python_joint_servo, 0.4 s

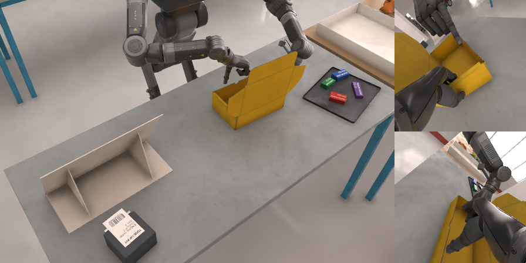R joints 54 32 -70 99 75 -55 -25, 423 -5 116, 5 7 -100, 16 99 7, 72, tips 15 -12 123, 16 106 124, 6 44 75, -10 40 67, -21 39 61. L joints 53 26 -59 59 94 -71 -77, 513 127 40, 0 -3 -100, 7 100 -3, 3, tips 15 -41 122, 20 -58 125, 5 -59 123, -12 -59 120, -28 -61 108. Torso joints 393. Base. Camera 1361 -866 1117, -56 39 -73, 56 83 1
right.servo_j([0.950, 0.554, -1.219, 1.731, 1.304, -0.961, -0.432])
right.gripper.move(0.072)
right.move_thumb(0.015, -0.012, 0.123)
right.move_index(0.016, 0.106, 0.124)
right.move_middle(0.006, 0.044, 0.075)
right.move_ring(-0.010, 0.040, 0.067)
right.move_little(-0.021, 0.039, 0.061)
left.servo_j([0.923, 0.455, -1.026, 1.031, 1.633, -1.236, -1.343])
left.gripper.move(0.003)
left.move_thumb(0.015, -0.041, 0.122)
left.move_index(0.020, -0.058, 0.125)
left.move_middle(0.005, -0.059, 0.123)
left.move_ring(-0.012, -0.059, 0.120)
left.move_little(-0.028, -0.061, 0.108)
torso.move(0.393)
base.move(0.000, 0.000, 0.000)

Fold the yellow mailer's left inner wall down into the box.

right.servo_j([0.978, 0.380, -1.243, 1.573, 1.301, -0.971, -0.478])
right.move_index(0.016, 0.105, 0.124)
left.servo_j([0.922, 0.455, -1.025, 1.029, 1.633, -1.236, -1.345])
left.gripper.move(0.000)
left.move_thumb(0.021, -0.069, 0.108)
left.move_index(0.020, -0.035, 0.113)
left.move_middle(0.005, -0.051, 0.119)
left.move_ring(-0.012, -0.056, 0.119)
